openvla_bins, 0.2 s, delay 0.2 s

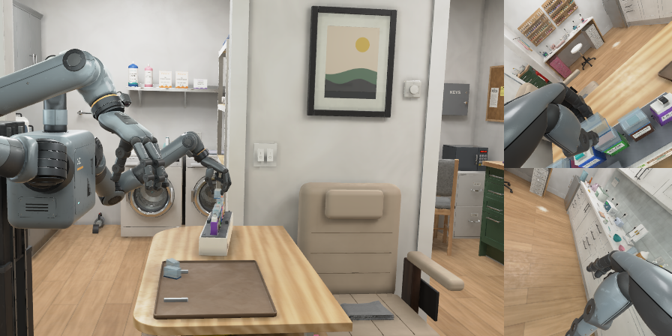R -226 21 1056, -3 99 14, 86 9 -51, 96, tips 17 -13 122, 29 106 123, 6 107 125, -18 107 121. L -131 88 2060, 1 99 12, -100 1 0, 17, tips 16 -29 123, 25 -63 125, 6 -63 124, -14 -43 56. Base. Camera 1424, 3 -99 -13

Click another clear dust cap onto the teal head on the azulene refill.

128 128 128 128 128 128 255 128 128 128 128 128 128 128 128 128 128 128 128 128 135 145 128 128 128 7 128 128 128 128 128 128 128 128 128 128 128 128 128 128 128
